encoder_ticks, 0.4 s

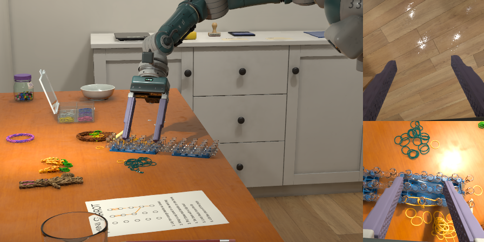R joints 76 61 -104 64 -59 30 -39, 483 -354 33, 57 25 -78, 40 -92 0, 59. L joints 53 49 -50 80 67 -92 134, 392 300 40, 4 -4 -100, -92 -38 -2, 80. Torso joints 477. Camera 1454 477 396, -78 -58 -25, -60 80 0
2913,2740,868,2781,1375,2384,1606,59,2657,2606,1474,2956,2805,997,3570,80,477

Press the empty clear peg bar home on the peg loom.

2949,2757,855,2810,1347,2399,1643,59,2656,2606,1474,2956,2805,997,3570,80,477
